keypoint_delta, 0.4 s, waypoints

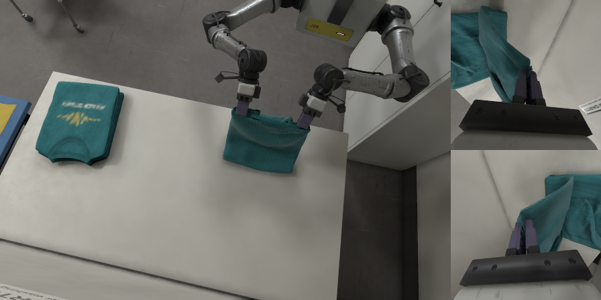R 89 884 463, -15 71 -69, 13 70 70, 5. L 302 882 417, -33 70 -63, -14 -70 -70, 5. Base. Camera 1138, 3 94 34, 100 -3 0

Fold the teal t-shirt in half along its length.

R485496433495478486493474475 L484496433496478486494475476 B500500500
